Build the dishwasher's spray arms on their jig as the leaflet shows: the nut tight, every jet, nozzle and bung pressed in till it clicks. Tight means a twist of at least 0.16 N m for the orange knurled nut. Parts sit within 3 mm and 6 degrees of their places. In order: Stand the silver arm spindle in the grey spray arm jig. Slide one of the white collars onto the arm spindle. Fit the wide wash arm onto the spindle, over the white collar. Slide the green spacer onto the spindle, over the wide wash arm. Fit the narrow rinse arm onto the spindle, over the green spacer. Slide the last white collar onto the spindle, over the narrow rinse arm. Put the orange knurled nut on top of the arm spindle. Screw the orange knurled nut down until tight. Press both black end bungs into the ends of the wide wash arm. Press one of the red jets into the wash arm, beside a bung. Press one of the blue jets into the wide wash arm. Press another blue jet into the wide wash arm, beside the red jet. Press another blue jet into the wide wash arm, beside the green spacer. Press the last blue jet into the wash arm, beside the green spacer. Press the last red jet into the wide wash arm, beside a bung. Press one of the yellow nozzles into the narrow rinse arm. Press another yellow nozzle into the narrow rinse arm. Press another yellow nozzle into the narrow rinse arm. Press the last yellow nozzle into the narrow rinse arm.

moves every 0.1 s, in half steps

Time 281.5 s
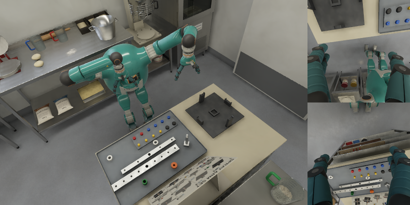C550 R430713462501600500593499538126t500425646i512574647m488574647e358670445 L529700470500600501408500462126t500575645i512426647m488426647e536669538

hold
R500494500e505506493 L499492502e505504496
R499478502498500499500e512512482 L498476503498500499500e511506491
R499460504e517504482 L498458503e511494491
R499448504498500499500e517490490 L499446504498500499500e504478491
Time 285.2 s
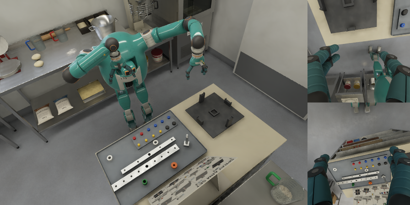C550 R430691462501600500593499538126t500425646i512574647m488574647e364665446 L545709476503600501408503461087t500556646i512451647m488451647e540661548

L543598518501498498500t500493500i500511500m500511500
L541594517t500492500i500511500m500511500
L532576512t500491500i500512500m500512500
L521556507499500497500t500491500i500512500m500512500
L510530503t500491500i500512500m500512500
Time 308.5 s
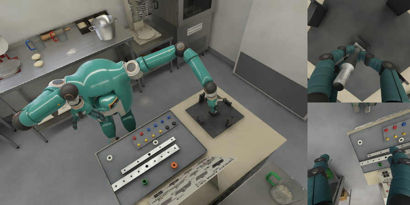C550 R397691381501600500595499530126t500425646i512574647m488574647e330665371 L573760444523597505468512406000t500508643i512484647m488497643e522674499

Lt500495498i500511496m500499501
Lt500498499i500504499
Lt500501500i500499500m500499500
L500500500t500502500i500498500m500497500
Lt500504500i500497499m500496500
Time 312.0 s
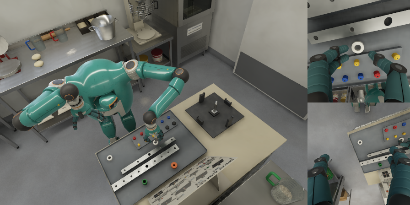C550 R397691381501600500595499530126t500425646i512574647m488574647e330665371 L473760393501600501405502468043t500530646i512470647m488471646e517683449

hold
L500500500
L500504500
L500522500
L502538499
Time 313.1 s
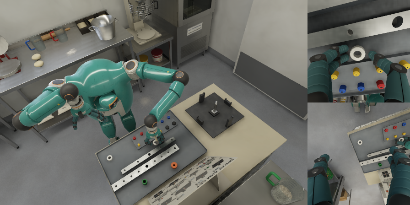C550 R397691382501600500595499530126t500425646i512574647m488574647e330665371 L474768392501600500405501468042t500530645i512470647m488471646e517688447

Lt500496500i500505500m500504500
Lt500495500m500505500
Li500505500
Lt500495500i500505500m500505500
Lt500495500i500505500m500505500
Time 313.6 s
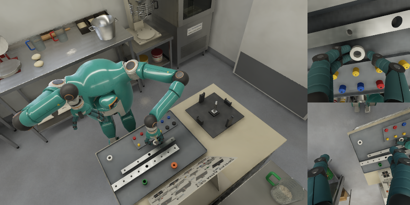C550 R397691381501600500595499530126t500425646i512574647m488574647e330665371 L473768392501600500405501468032t500526645i512476647m488476646e517688447

Li500505500
Lt500492498i500506499m500505499
Lt500484494i500512496m500511496
Lt500480492i500515495m500515495
Lt500484494i500513496m500513496
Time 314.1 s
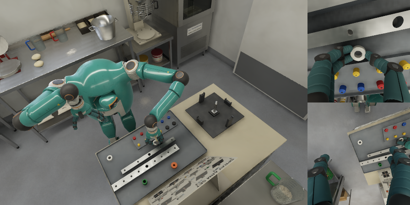C550 R397691381501600500595499530126t500425646i512574647m488574647e330665371 L474768392501600500405501468023t500521644i512479646m488481646e517688447

Lt500485495m500511497
Lt500486495m500510497
Lt500487496i500512497
L500498500t500488496i500511497m500508497
L501472502t500489497i500510497m500508498
L508444505t500490497m500507498
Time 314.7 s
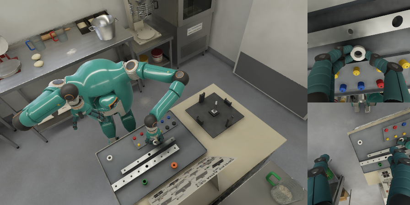C550 R397691381501600500595499530126t500425646i512574647m488574647e330665371 L474766392501600501405501468023t500521645i512479646m488482646e518687448

L533434516i500509497m500506498
L558442531t500491497m500505498
L577456540t500492498i500507498m500504499e521464578
L588468546t500493498
L589474547m500503499
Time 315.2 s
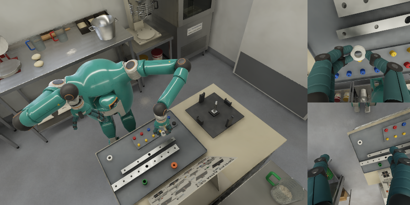C550 R397691381501600500595499530126t500425646i512574647m488574647e330665370 L490752401501600500405501468024t500521645i512479646m488482646e522678466

L589474547i500506498
L590474546t500494498m500503499
L589474545499500498500
L589474545t500493498m500505499
L590474546
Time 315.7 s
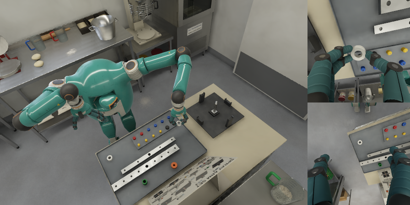C550 R397691381501600500595499530126t500425646i512574647m488574647e330665371 L514744414501600500405501468025t500522645i512479646m488480646e523673487

L589474547t500492497i500507498
L589476547
L588474546
L590474546t500493498
L590474546
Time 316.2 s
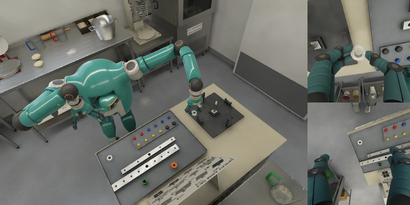C550 R397691381501600500595499530126t500425646i512574647m488574647e330665371 L539737427501600500405501468024t500521645i512479646m488480646e521671499

L589474547
L589476547
L590478546501502497500
L589482545
L585490545502500499500
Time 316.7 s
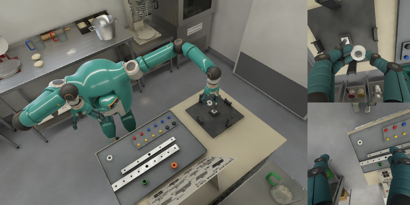C550 R397691381501600500595499530126t500425646i512574647m488574647e330665371 L563731440501600500405501469024t500522645i512479646m488481646e520670501

L568504536
L545512525
L521510511
L505502501
hold
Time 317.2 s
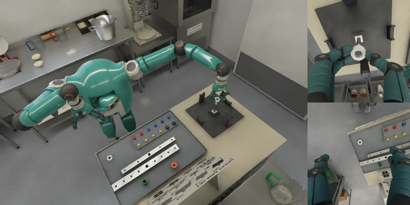C550 R397691381501600500595499530126t500425646i512574647m488574647e330665371 L574732446501600500405501468024t500522645i512479646m488481646e521672498

hold
L498510501
L497520499502500499500
L497530499
L500538500
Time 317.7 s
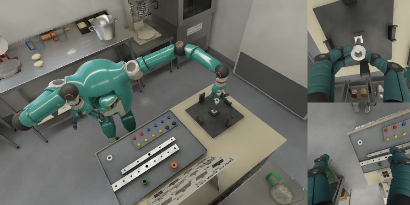C550 R397691381501600500595499530126t500425646i512574647m488574647e330665371 L574736445502600501405502469024t500522645i512479646m488481646e521672498

L500540500
L500542500
L500546500
L500554500
L500562500
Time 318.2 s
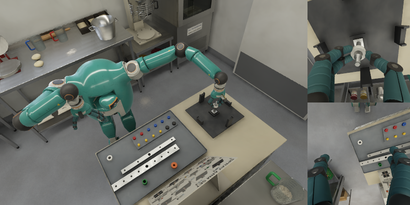C550 R397691381501600500595499530126t500425646i512574647m488574647e330665371 L574748445502600501405502468024t500522645i512479646m488481646e522674497

L500566500
L500556500
L500540500
L500520500
hold
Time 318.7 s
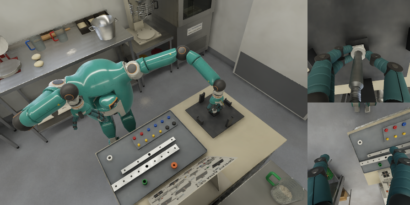C550 R397691381501600500595499530126t500425646i512574647m488574647e330665371 L574761445501600501405502468024t500522645i512479646m488481646e523678494

L500502500
hold
Lt500494499i500505499m500504499
L500500500t500498500i500502500m500501500
Lt500501500i500499500m500499500
Lt500502500i500498500m500498500
L500496500t500503500i500497500m500497500
L500470500t500504500i500496500m500496500
L500438500t500510500i500490500m500489500
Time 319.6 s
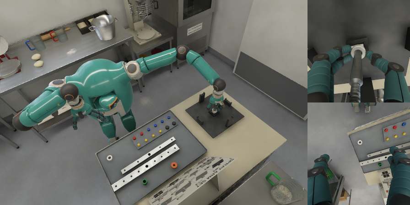C550 R398691381501600500595499530126t500425646i512574647m488574647e330665370 L574759445502600501405502469031t500525645i512476647m488477646e523677495

L500414500
L497402499
L490400492500504500500
L477410481500508500500
L453444460501516502500m500499500
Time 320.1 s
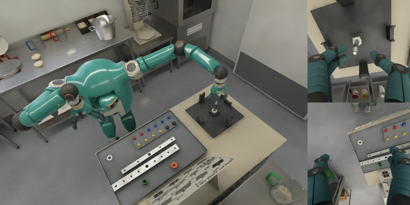C550 R397691381501600500595499530126t500425646i512574647m488574647e330665371 L571733443502600501404502471049t500534645i512467647m488468646e521672499

L430480441501524502500
L421506433501526502500
L419516434500528500500
L419518434498528501500
L419520434499526503500
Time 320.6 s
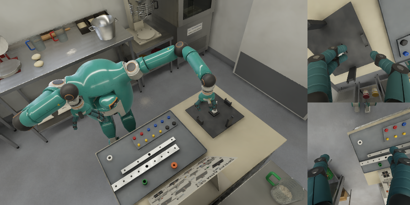C550 R397691381501600500595499530126t500425646i512574647m488574647e330665371 L550733426502600500400502496049t500534645i512467647m488467646e522672495

L421520433501526502500e506508459
L421522433500528500500
L421520433498528501500
L420522436498526501500
L419520434500526500500
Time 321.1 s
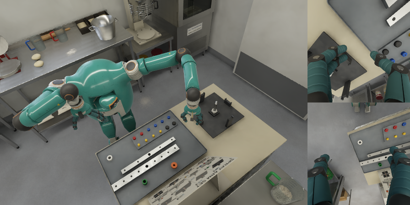C550 R397691381501600500595499530126t500425646i512574647m488574647e330665370 L529739408502600500402502521049t500534645i512467647m488467646e524676482

L419520434500528500500
L421520433498528501500
L421520433498528501500e491516426
L420520436500526500500e485514420
L420520436500526500500e482516422
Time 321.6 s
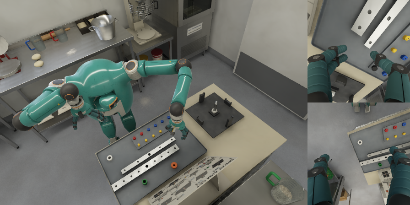C550 R397691382501600500595499530126t500425646i512574647m488574647e330665371 L507745390502600500411502546049t500534645i512467647m488467646e522681462

L421522433500528500500e476520421
L421520433498528501500e472520421
L420520436498526501500e466518423
L420522436500526500500
L422518435499528498500
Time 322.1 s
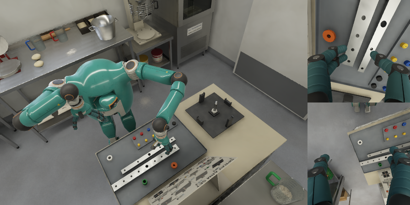C550 R397691381501600500595499530126t500425646i512574647m488574647e330665371 L485750371501600499426501567050t500534645i512467647m488467646e513686440

L420522436497528499500
L422520435497526499500
L425520437500524500500
L441522451500520500500
L461524470497514499500
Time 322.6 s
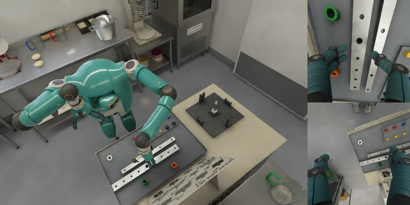C550 R397691381501600500595499530126t500425646i512574647m488574647e330665371 L465756355501600499444501583050t500534645i512467647m488467646e498692421

L483514487
L496506498
hold
hold
L501520497
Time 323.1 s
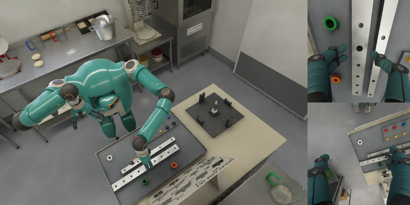C550 R397691381501600500595499530126t500425646i512574647m488574647e330665371 L463758353501600498446502584050t500534645i512467647m488467646e496693420

L501540497
L499544498
L499532498
L500516500
hold
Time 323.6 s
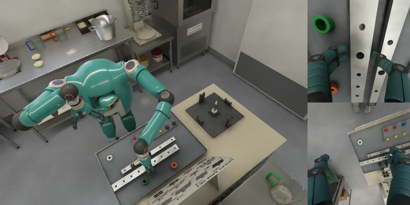C550 R397691381501600500595499530126t500425646i512574647m488574647e330665371 L462767353501600498446502584050t500534645i512467647m488467646e495697419

L500500500
hold
Lt500496500i500504500m500504500
Lt500495500i500505500m500505500
Lt500495500i500505500
Lt500499500i500505500m500505500
Lt500501500i500505500m500505500
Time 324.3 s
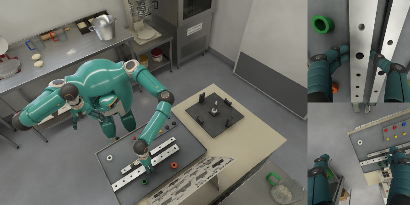C550 R397691381501600500595499530126t500425646i512574647m488574647e330665371 L462767353501600498446502584041t500530646i512472647m488472646e495697419

Lt500499500i500501500m500501500
Lt500490498i500505499m500505499
Lt500476492i500515495m500514495
L500500500t500466485i500524491m500524491
Lt500469486i500524491
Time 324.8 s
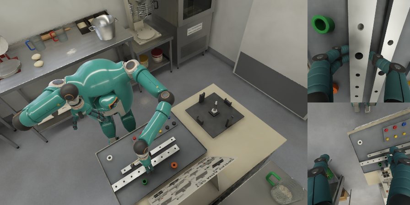C550 R397691381501600500595499530126t500425646i512574647m488574647e330665371 L462767353501600498446502584034t500526645i512475646m488475646e495697419

Lt500471488m500523492
Lt500473489i500523492m500522492
Li500522493m500522493
Lt500474490i500521493m500521493
hold
L500494500t500475490m500520493
L500468500t500475491
L500438500
L500416500
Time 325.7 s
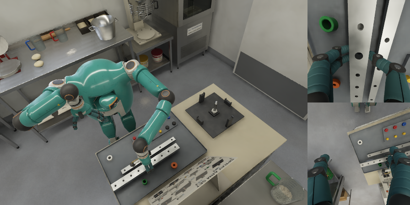C550 R398691381501600500595499530126t500425646i512574647m488574647e330665371 L463761352501600498446503584034t500526645i512475646m488475646e496694420

L498410501
L500406500t500476491i500520494m500519494
L501408502501498502500
L514414512501492502500i500519494
L531424526502484499500t500477492
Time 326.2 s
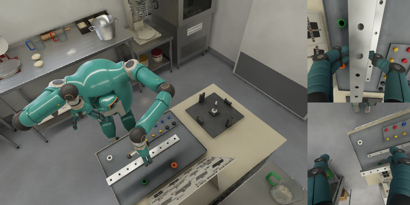C550 R397691381501600500595499530126t500425646i512574647m488574647e330665371 L464736354501600498444502583034t500526645i512475646m488475646e496682421

L551454542502474499500m500518494
L565482554501466502500e553482557
L571496560501462502500
L572496559501462502500
L571498560501464502500
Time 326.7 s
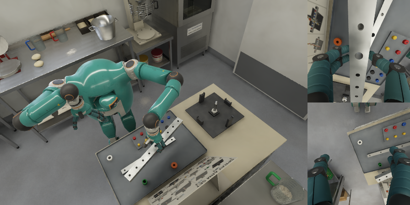C550 R398691381501600500595499530126t500425646i512574647m488574647e330665371 L481730368501600499421501562034t500527645i512475646m488475646e510678437

L571500560501464502500
L572498559501462502500t500478492i500518494m500517495
L571498558503462501500
L571498558503464501500
L572498559503464501500
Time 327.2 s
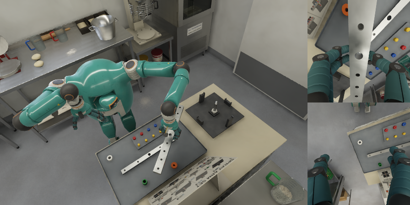C550 R397691381501600500595499530126t500425646i512574647m488574647e330665371 L500730384500600500405500530034t500527645i512475646m488475646e519677456

L572498559501462502500
L571498560500462500500
L571498560502464499500e509486567
L571498560503464501500e505486560
L572498559503462501500e502488559
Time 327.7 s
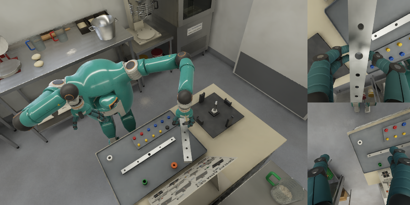C550 R397691381501600500595499530126t500425646i512574647m488574647e330665370 L520730401500600501400500495034t500527645i512475646m488475646e523674475

L572498559502462499500e500492556
L572498559502464499500
L570498559502464499500
L567496553502462499500
L560498550502462499500
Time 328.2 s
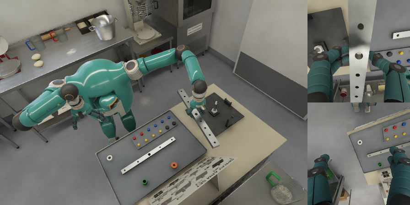C550 R398691381501600500595499530126t500425646i512574647m488574647e330665370 L539730417499600502408500460034t500527645i512475646m488475646e523673488

L554498547502462499500
L547498540500464500500
L540498532500464500500
L533498529502462499500
L528498523501462497500
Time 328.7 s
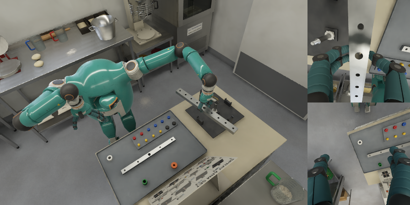C550 R398691381501600500595499530126t500425646i512574647m488574647e330665370 L552730428499600502428501430034t500527645i512475646m488475646e522672494

L523498519501464497500
L519498517500464500500
L519498517500462500500
L521496516502462499500
L519496517502464499500
